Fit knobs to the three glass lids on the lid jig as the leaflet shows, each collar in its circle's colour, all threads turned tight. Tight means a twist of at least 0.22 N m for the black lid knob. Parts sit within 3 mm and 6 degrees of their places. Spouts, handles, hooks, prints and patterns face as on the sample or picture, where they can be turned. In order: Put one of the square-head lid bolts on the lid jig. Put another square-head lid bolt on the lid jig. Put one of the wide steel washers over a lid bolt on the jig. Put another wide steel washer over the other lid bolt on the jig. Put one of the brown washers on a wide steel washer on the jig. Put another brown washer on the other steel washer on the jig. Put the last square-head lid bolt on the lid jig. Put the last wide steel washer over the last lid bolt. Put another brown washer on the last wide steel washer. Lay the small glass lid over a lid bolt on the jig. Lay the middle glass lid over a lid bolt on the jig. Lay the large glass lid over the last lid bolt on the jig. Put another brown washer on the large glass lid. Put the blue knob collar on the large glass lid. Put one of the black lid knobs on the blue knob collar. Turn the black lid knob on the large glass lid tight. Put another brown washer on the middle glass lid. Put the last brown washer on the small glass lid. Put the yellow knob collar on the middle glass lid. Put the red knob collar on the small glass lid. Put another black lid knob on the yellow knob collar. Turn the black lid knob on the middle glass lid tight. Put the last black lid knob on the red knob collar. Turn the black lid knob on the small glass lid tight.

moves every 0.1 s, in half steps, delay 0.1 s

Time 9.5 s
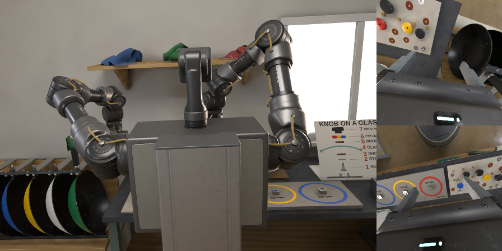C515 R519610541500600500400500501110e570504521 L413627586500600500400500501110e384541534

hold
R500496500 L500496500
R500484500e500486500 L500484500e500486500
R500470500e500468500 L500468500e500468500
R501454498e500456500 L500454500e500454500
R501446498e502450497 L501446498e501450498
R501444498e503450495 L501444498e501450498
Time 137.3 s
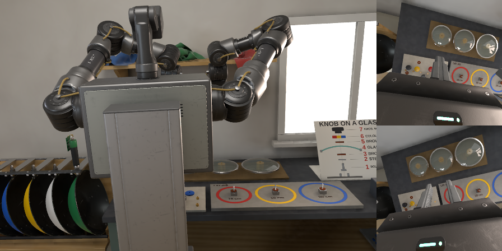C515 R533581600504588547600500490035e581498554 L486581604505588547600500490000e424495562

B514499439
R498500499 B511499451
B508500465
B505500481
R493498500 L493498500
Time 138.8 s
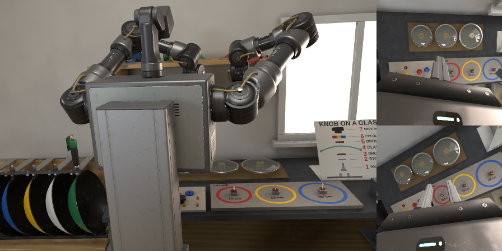C515 R556581592513588545596500472035e597498535 L510581605513588545596500472000e445495576

R500530500e500530500 L500530500e500530500
R500546500e500544500 L500546500e500544500
R500556500e500552504 L500556500e502552504
R500554500e501552505 L500554500e502552504
R500548500e501548503 L500548500e501546503
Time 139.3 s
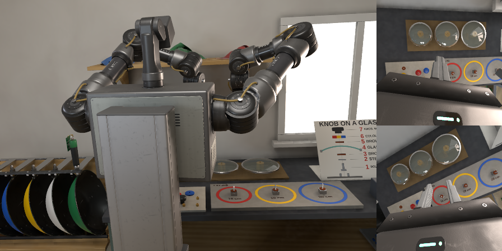C515 R556591592513588545596500472035e597505536 L510591605513588545596500472000e446503577

R500542500e500542500 L500542500e500542500
R498540499e498542499 L498540499e498540499
R498542499e498542499 L498540499e498542499
R500542500e501544498 L500542500e498542499
R500544500e500544500 L500544500e500544500
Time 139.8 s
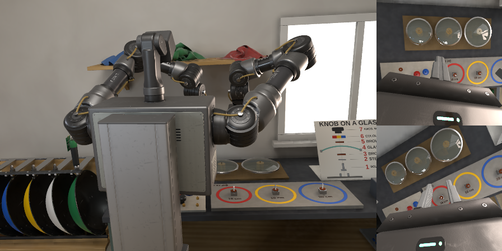C515 R556601592513588545596500472035e597517536 L510601605513588545596500472000e446514577

R500536500e499540497 L500538500e498540499
R500524500e500530493 L500524500e496530495
hold
hold
hold
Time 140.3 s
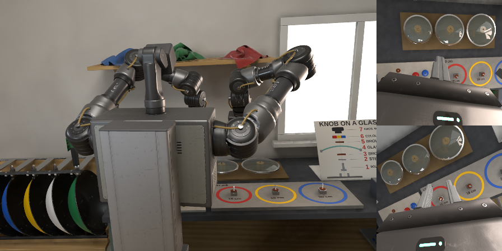C515 R556608592513588545596500472035e597525535 L511607605513588545596500472000e445522576

hold
hold
R491510511500496500465 L492508505500496500500
R482516522500492500500 L484516511500492500500
R472526539500488500500 L473528521500488500500
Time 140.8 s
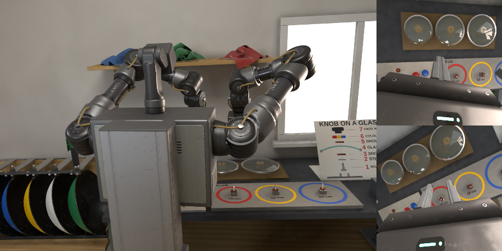C515 R555609593512588545596500473031e596525536 L510608605513588545596500473000e445522576

R464536556500484500500 L465536531500484500500
R453548572500478500500 L457546537500478500500
R446554582500474500500 L450554540500476500500
R442558586502474501500 L446558544500474500500
R441558588502474501500e458550559 L443558545500472500500
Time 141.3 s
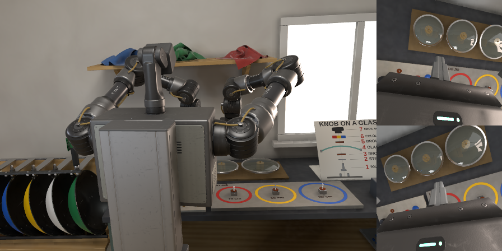C515 R545619609505589546599500490000e591534548 L500619614505588547599500489000e443528582

R441558588502472501500e453548556 L446558544500472500500
R441556588502472501500 L447558543500472500500
R442558586502472501500 L447558543500474500500
R441558588502472501500 L444558543500472500500
R441558588502472501500 L444560543502472501500
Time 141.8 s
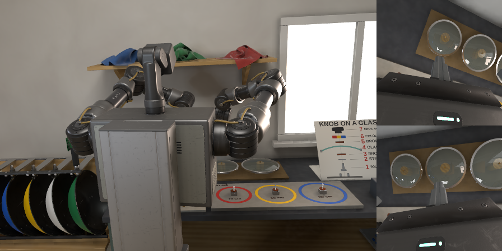C515 R530634631494589546599500513000e579546562 L486634625494588546599500513000e440539589

R441558588503472499500 L446558544502472501500
R440558585503472499500 L447558543500474500500e491544518
R441556584502472501500 L447556543500474500500
R448550576502476501500 L452550537500476500500
R457542565502480501500 L461542530500480500500
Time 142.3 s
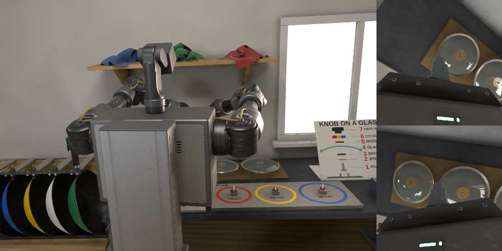C515 R516648652483588543593501536000e561562573 L473648636483588544593500536000e437551594

R467530548502486501500 L471530522500486500500
R478520533500490500500 L479520515502490501500
R487510518501494498500 L489510507502494501500
L496504502
hold
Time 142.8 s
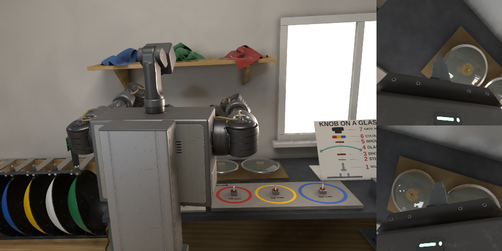C515 R509654662479589541589500545000e545572577 L467654640478588542589500545000e436558596

hold
hold
hold
R501510498 L501510498
R501522498 L504522498
R502536497 L507534497
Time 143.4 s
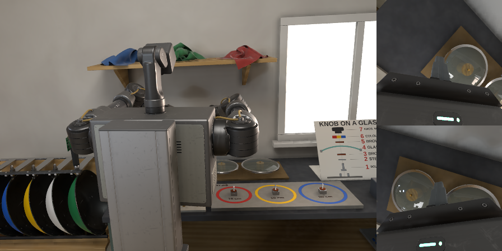C515 R509655662479588542589500545000e545572577 L467655640478588542589500545000e436558596

R499540497 L505538499e497540505
R499540497 L503538499e494542506
R498534499 L500534500
R498522499 L502522501
R497514498 L503514499
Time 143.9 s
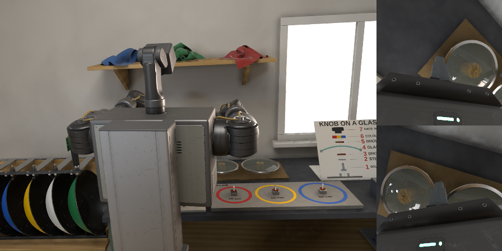C515 R509665661479588542589500545000e544580577 L468664640478588542589501545000e437568597

R495506497 L506506501
R491502495 L509502505
R490500494 L510500506
R491498495 L509500505
R489498496
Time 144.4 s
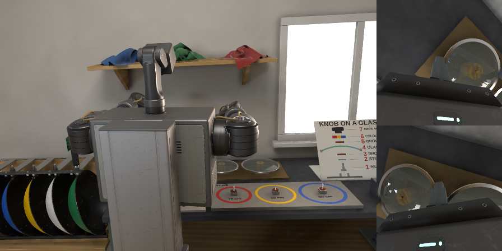C515 R508666661479588542589500545000e544580577 L469666641478588542589501545000e438569596

hold
hold
R489494496 L509492501
R487486495 L511482502
R486472496 L511470502
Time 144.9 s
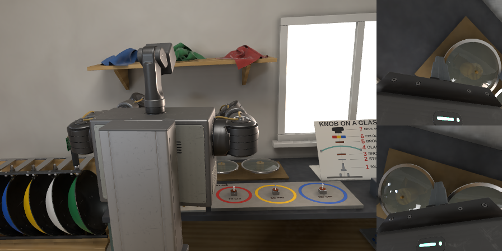C515 R509665660480588542590499544000e544580577 L470665641477588541589502546000e439569596

R487464495 L511464502
R494460487500500504500 L515458498502504497500
R502460478498504503500 L520458493500508496500
R511468467498510503500 L528464489500514496500
R519474456498514503500 L533472484502518497500
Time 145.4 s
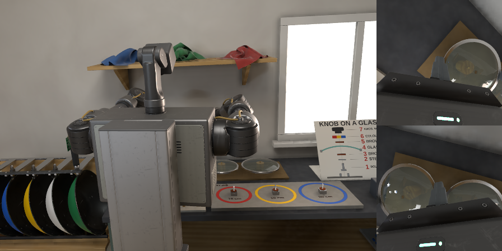C515 R510657658482588543591498542000e548573576 L471657640478588542590502543000e438564596

R528486442500520504500 L539482477502524497500
R534490434500522504500e570468481 L547490472502528497500
R539496430498524503500 L551496470500530496500
R540496429498526503500 L552498471500530496500
R539500428498526503500 L553496469500530496500
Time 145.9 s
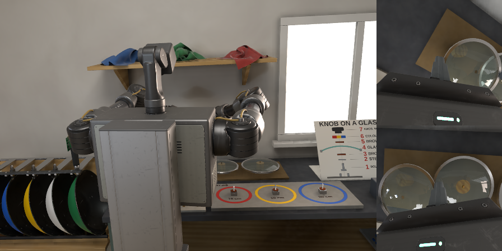C515 R521655645490588546597498524000e564565573 L479654634487588545597502525000e438559595

R539498428498526503500 L556498468500530496500e520486491
R538498429500526504500 L558496469502530497500e520488491
R537498426500526504500 L559498468501530498500e520492491
R536498428500526504500 L560496466500530496500e516496493
R534496432498526503500 L560498466500530496500e517494491
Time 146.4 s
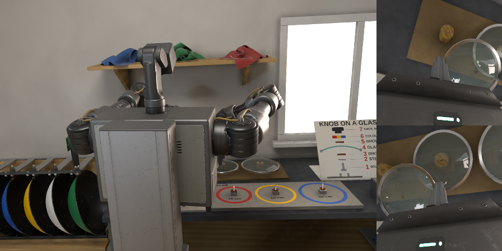C515 R533655627501588548600499500000e577562567 L490654627497588547600502502000e442557593

R532496431498526503500 L560498466500530496500
R532496431498526503500 L561498464500530496500
R532498431500528504500 L564496463499532495500
R531498432501528503500 L564496463499532495500e511508497
R531498432501528503500 L565496464499532495500e510516499
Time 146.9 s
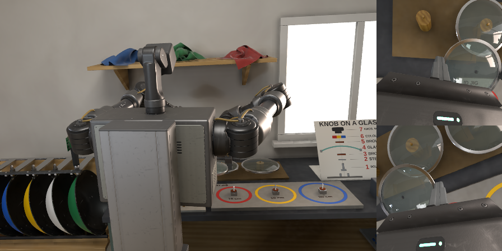C515 R545655608513588545597499474000e585560562 L503654619509588546597502476000e447557591

R530496434501526503500 L565498462500530496500e514516497
R525496443500522504500 L558498465499526497500
R520498451500520504500 L553498466498524496500
R513498463501516503500 L544498473499518495500
R505498475501510503500 L534498478499514495500
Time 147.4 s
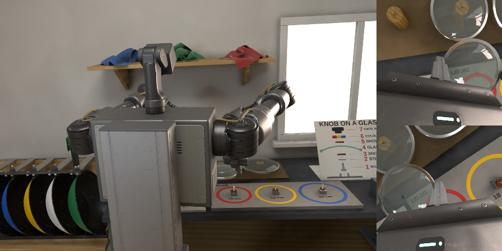C515 R553655595521588542591499458000e587558560 L513654613517589543591502459000e451559590

R496496491 L523498486
R493496500502502504500
hold
L511498490
L511498490498504496500
hold
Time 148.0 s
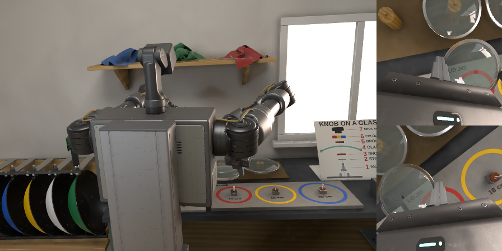C515 R554655592523588541589499454000e588558560 L516654612519588543590502456000e452559589

hold
hold
B499500499
B497500498
B496500496
B494500495
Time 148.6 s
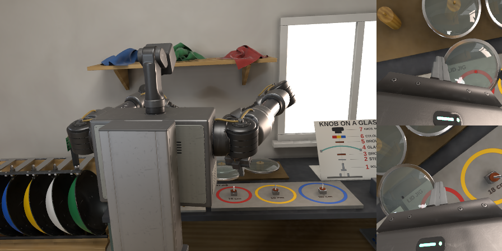C515 R555655592523588541589498454000e588558559 L516655611519588543589502455000e452559589

B493500494
B492500494
B492500494
B491500493
B490500492
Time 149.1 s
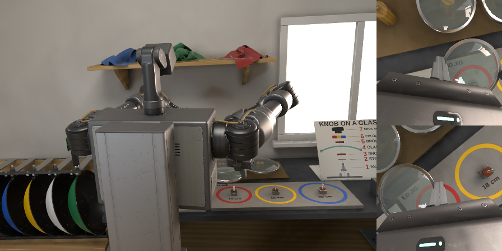C515 R556655586524588540588498452000e589558553 L518654607520588542588502453000e454559586

B489500491
B489500491
B490500492
B490500492
B490500492
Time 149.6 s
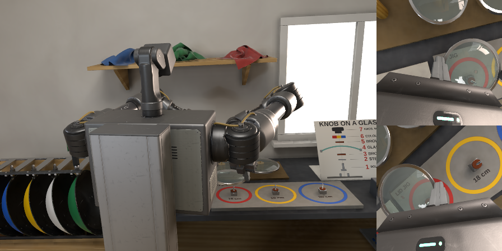C515 R559655578525588540586498449000e590558544 L521654599521588542587502451000e456559581

B490500492
B492500493
B493500494
B494500495
B494500496
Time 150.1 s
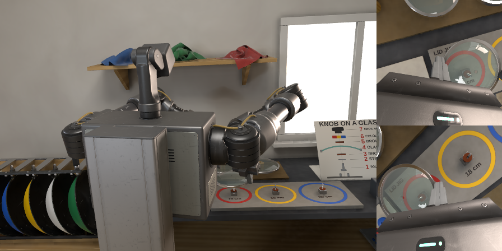C515 R560655570526588539585498447000e591558535 L523654593523588541586502448000e458559576

B496500497
B498500498
B499500498
B496500496
B492500494
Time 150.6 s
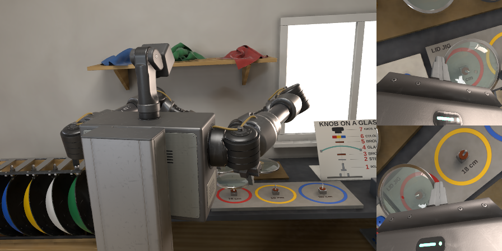C515 R561655568527588539584498446000e591558533 L524654591523588541585502448000e458559575

B493500494
hold
hold
hold
hold
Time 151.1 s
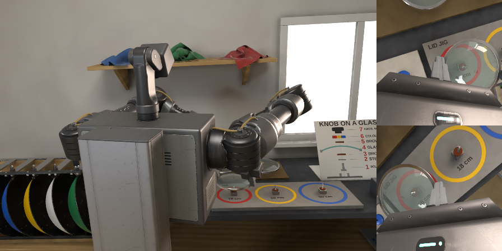C515 R562654564527588539583498445000e591558529 L525654587524588541584502446000e459559572

hold
R490512501 L507512488
R489530503 L506532490
R490540506 L507542492e495540509
R490536508 L507538492e491546511
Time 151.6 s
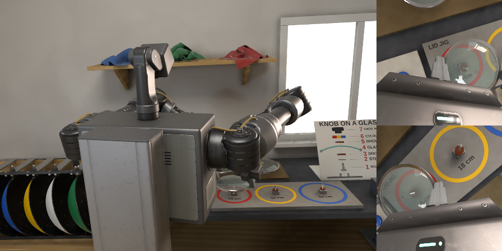C515 R561658564527588539583499445000e591561529 L525657588524588541584502446000e459561573

R491526507 L507528492e492540509
R491518504 L506520490
R491516504 L508516491
R492518505 L508516491
R494520506 L508520491
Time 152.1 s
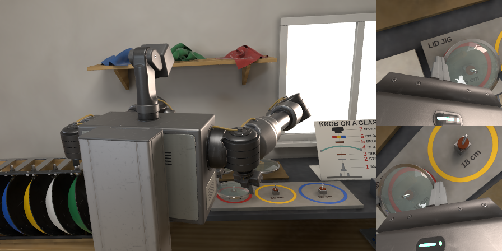C515 R561665564527588539584499445000e591567530 L525664588524588540584502446000e459569574

R492520505 L508522491
R492518505 L508518491
R492512505 L508512491
L508506491
hold
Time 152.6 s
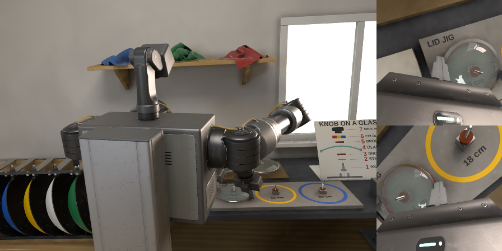C515 R561669564527588539584499445000e591571531 L525669588524588540584502446000e459573574

hold
R497502501 L501502494
R504502498 L498502496
R505502496 L496502500
R508500495 L493500503
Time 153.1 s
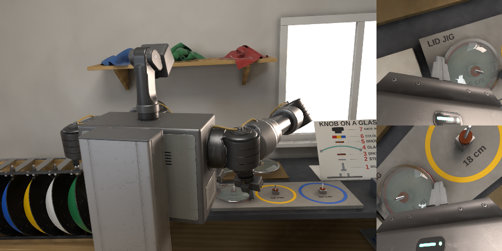C515 R562669564526588540584500445000e592571530 L524669588525588540584501446000e458573575

R505492496 L493492503
R504482498 L496482502
R500470500 L500468500
R500460500 L497460501
R494454506 L492452505501500498500
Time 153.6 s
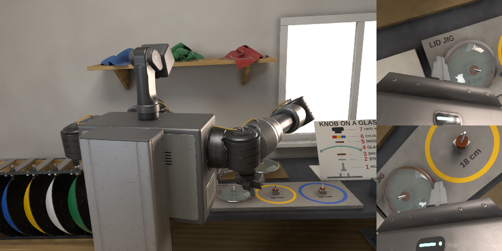C515 R562665564525588540584500445000e594569528 L524665588525588539584500445000e457571576

R489452514501498498500e484456507 L485452514503498499500
R477458531504496498500 L472458528504496498500
R467466543507496497500 L459468538507496497500
R457478556508494495500 L444480551508494495500
R448486567509492493500 L435488562508492495500e438484526
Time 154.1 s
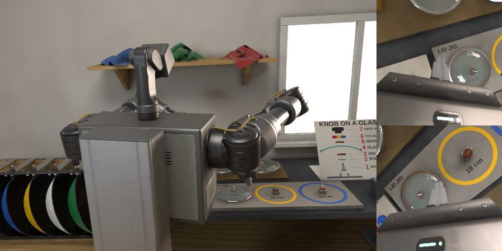C515 R558655570526587543585501447000e589560531 L517655594526586543585500447000e450563579

R443494576510492494500 L426496570510492494500
R440498578510492494500 L422498572510492494500
R439498580513492494500 L419500573510492494500
R440500578513490494500e432512536 L422500572510490494500
R446500570510492494500 L431500566510492494500
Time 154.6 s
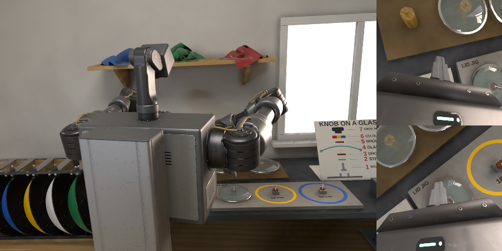C515 R543654589527581552588500453000e574562541 L499654612527581552589500453000e432562585

R456498558509494496500 L443498552509494496500
R467498543507494497500 L458498540507496497500e456498507
R477498531505496499500 L469498528507496497500
R487498518503498499500 L484498516
hold
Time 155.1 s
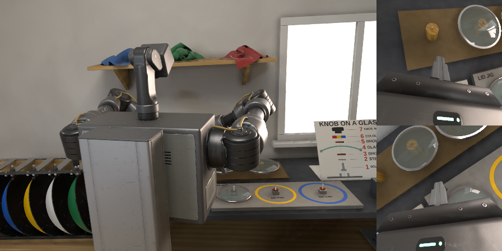C515 R534654601527577558591500458000e563564546 L487654623527577558591500458000e419562588

R500500500
L500500500
hold
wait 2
R501500498
hold
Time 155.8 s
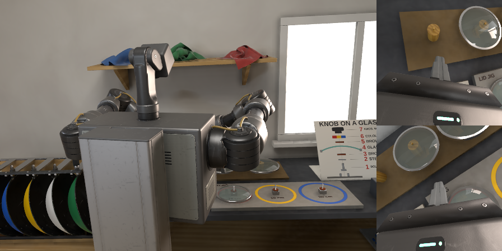C515 R534654602527577558591500458000e562564546 L487654623527577558591500458000e418562588

hold
hold
B500500498
B506500489
B516500472
R504502500 L506502501 B527499454
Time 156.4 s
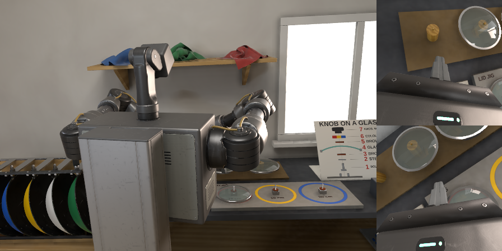C515 R536654601528577558590500457000e564564546 L488654623528576558590500457000e420562590

R510506503 B534498442
B537498439
B533498447
L498496496500500500500 B526499458
L493494496 B514500476
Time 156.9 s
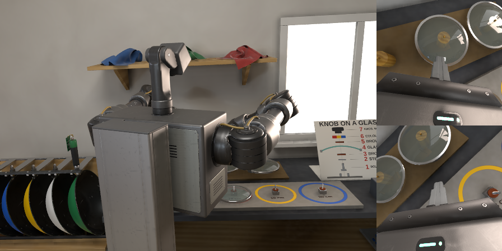C515 R570655600538577551580500440000e585564540 L528655632538577551580500440000e453562611

R492494498
R493496500 L491496499
hold
hold
hold
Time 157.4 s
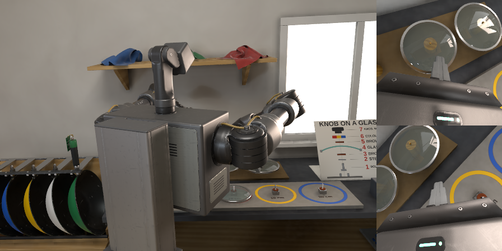C515 R575654599540577550578500437000e589564538 L534654632540577550578500437000e459562615

hold
hold
hold
hold
hold
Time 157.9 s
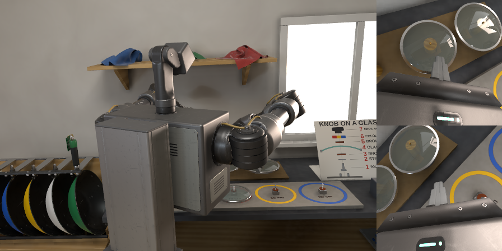C515 R575654599540577550578500437000e589564538 L535654632540577550578500437000e459562615

R496500511 L494500510
R488500523500498500500 L487500522500498500500
R480500542500496500500 L476500537500496500500
R473500556500494500500 L470500547500496500500
R469498572500494500500 L463500562500494500500
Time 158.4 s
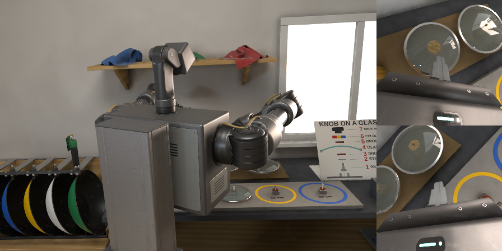C515 R574654603540577550578500438000e587565540 L532654636540577550578500438000e457562616

R464498581500494500500 L458500570500494500500e440520518
R460500586500494500500 L454500577500492500500
R459500588500492500500 L451500578500492500500
R465498579502492501500 L459498569500494500500
R471498564503494499500 L466500557500496500500
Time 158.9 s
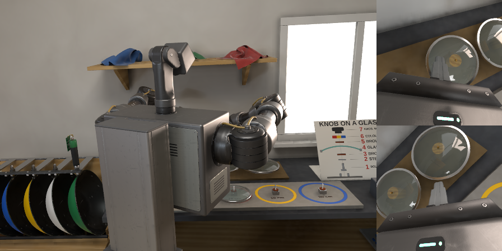C515 R564654625537577552582500443000e571570548 L521654655536577553582500443000e442566620

R479500548 L475498541500496500500
R484500535500496500500 L483498529
R491498518 L491498515
L497500505
L500500500
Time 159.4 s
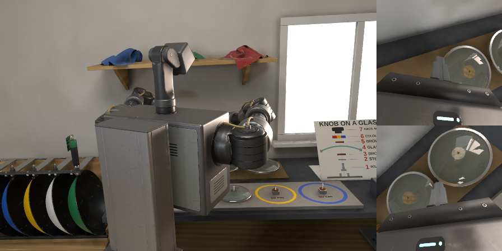C515 R560654635535577553584500445000e564572551 L516654663535577553583500445000e439566621

hold
hold
R498510499 L499510497
R495522497 L499522495
R493536496 L500534493
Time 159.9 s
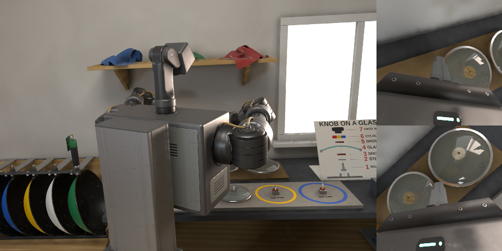C515 R560654635535577553584500445000e564573551 L516654663535577553583500445000e439567621

R495542497 L500540493
R497540498e498538499 L500540496
R498534499 L499534497
R498524499 L501524498e496528502
R497516501 L501516498e492528502
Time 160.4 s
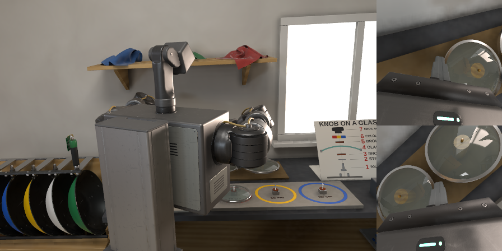C515 R559664634535577553584500445000e563581551 L516664662535577553583500445000e440574621

R493506503 L504506498
R491500507 L508500495
R491498507 L511498493
R492500505 L511498493
hold
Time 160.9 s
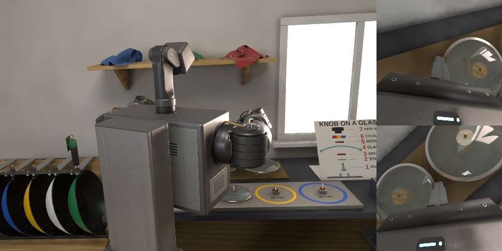C515 R557666635535577553584500445000e561582551 L517665661535577554583501445000e440576621

L509500493499500497500
hold
R491500504
hold
R491496504 L510496494
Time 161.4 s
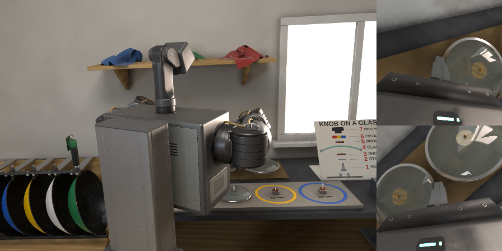C515 R558666635536577553583499445000e560583552 L517665661534577554584501446000e440577621

R488488504 L511488493
R488478504 L511476493
R486466503 L511464493
R490458497 L514458488
R497456489503500502500 L522458478499504497500
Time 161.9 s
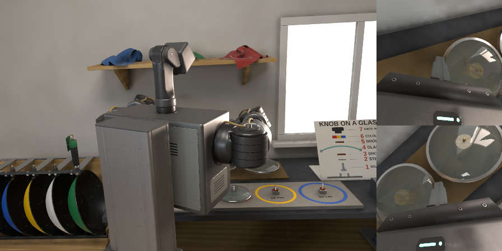C515 R558663635536577552583498444000e561580552 L517662661534577554584501446000e440574621

R508462475 L532460466
R516470461502502504500 L542468453498506496500
R526478445502504504500 L552478440497508498500
R533488433502504504500 L561488429498510499500e548490489
R539494423501504503500 L568494422499510497500e559492486
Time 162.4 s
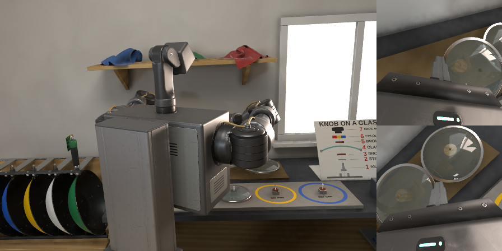C515 R562655627538577552581499442000e570573549 L522655654535577553583501444000e444570620

R540496421501506503500 L570496418498510496500
R541496420502506504500e564480466 L571496416498510496500
R540498421502506504500 L569496415498510496500
R541496420502506504500 L570498414498510496500
R542498418501506503500 L572498415498510496500
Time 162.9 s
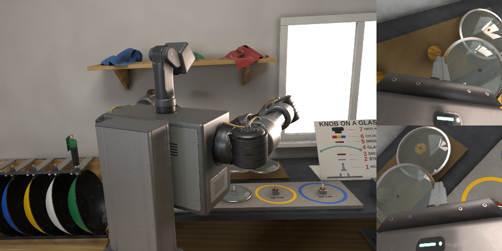C515 R575654607541576550578499437000e587569540 L537654637538577551579502438000e458569616

R541498420501506503500 L571498416498510496500
R540498421501506503500 L569496415498510496500
R542496422502506504500e546472458 L569496415498510496500
R542496422502506504500e540464461 L569496415498510496500e566500460
R540496421502506504500e539468458 L567496414498510496500
